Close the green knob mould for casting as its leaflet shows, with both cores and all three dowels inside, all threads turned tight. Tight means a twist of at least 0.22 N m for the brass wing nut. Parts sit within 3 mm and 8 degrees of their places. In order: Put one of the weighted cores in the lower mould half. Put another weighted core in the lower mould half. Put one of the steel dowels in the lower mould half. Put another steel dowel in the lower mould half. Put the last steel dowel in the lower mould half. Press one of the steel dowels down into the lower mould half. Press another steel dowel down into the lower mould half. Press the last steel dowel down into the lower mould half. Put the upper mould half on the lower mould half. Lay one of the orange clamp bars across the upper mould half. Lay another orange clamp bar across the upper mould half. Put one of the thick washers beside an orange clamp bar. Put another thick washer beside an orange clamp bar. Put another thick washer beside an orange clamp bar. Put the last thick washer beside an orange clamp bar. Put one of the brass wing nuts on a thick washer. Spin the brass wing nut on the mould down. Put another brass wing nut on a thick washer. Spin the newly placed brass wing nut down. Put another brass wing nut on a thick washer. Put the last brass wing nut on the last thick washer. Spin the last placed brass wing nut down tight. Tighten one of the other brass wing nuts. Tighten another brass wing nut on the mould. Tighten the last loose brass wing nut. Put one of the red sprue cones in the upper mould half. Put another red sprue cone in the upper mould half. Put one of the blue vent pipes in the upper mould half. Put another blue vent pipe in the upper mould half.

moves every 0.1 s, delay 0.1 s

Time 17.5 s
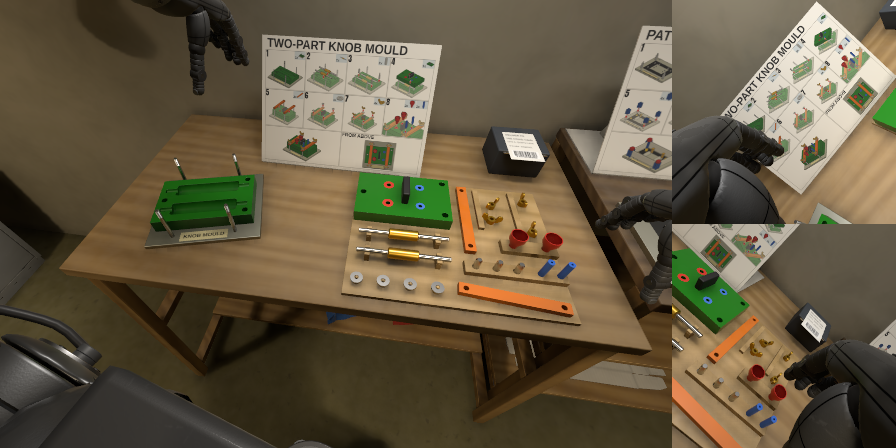C549 R583576302500600500513500599081t513490603i518589604m503590605r489590602l476588586e627538216 L461550361500600500462500408080t513510603i518411604m503410605r489410602l476412586e399518290 E522549

B501564526
B501568528
B501570529
L498500499 B501571529
B502570529
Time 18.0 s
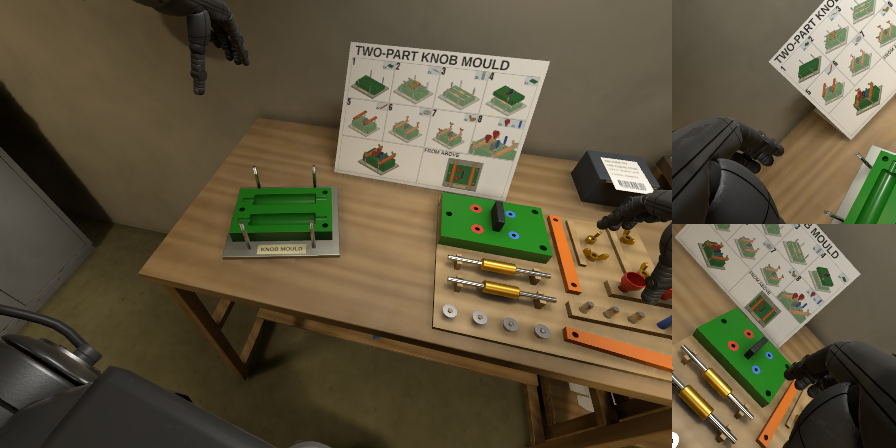C549 R583576301500600500513500599081t513490603i518589604m503590605r489590602l476588586e629538214 L462550361500600500462500408080t513510603i518411604m503410605r489410602l476412586e400517290 E522549

B501568528
B501564526
B501559524
B502553522
B501545519
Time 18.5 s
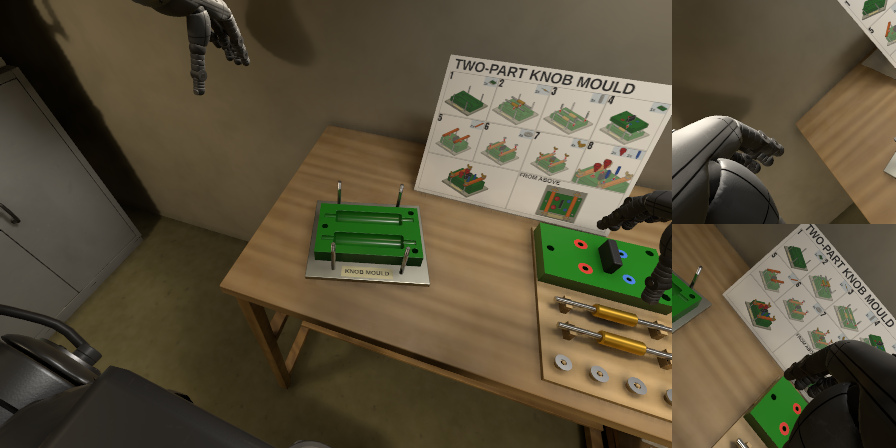C549 R584576301500600500513500599081t513490603i518589604m503590605r489590602l476588586e629538215 L462550361500600500462500408080t513510603i518411604m503410605r489410602l476412586e400517290 E522549

B501537515
B501528512
B501518508
B500508504
hold
